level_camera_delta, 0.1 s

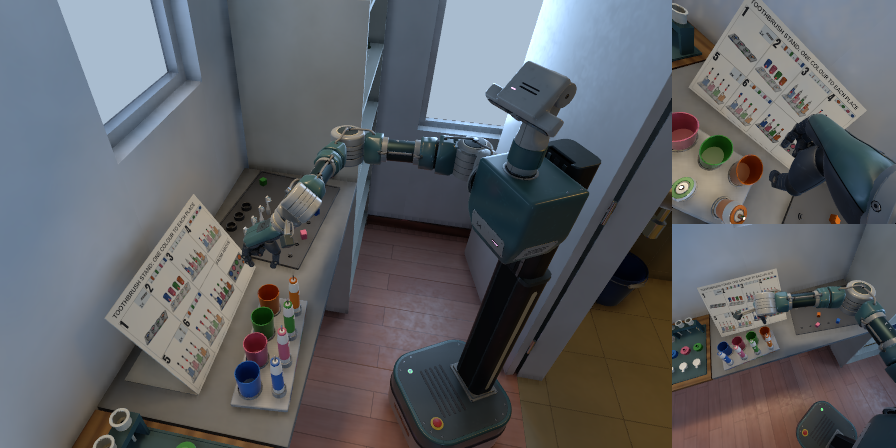R -168 813 757, 0 100 0, -100 0 7, 24, tips 15 20 124, 15 74 125, 6 44 74, -10 40 65, -22 39 59. Base. Camera 1002, 2 66 75, 100 -2 0

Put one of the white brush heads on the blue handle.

R482515555500508500496t500503500i500496500m500500501r500500501l501500499 B500500500
